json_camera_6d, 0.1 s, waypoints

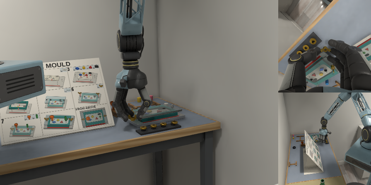R -22 82 1221, 5 98 21, -94 -3 35, 30, tips 0 -25 174, 30 19 176, 0 29 179, -30 20 176. Camera 1198, -5 -98 -21
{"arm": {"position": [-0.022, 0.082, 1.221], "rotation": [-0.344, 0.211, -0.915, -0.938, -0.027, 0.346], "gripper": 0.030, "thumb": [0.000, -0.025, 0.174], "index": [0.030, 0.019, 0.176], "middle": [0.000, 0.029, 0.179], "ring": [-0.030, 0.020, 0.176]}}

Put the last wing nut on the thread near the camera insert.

{"arm": {"position": [0.037, 0.048, 1.283], "rotation": [-0.417, 0.204, -0.886, -0.908, -0.044, 0.417], "gripper": 0.016, "thumb": [0.000, -0.017, 0.172], "index": [0.030, 0.019, 0.176], "middle": [0.000, 0.017, 0.176], "ring": [-0.030, 0.021, 0.176]}}
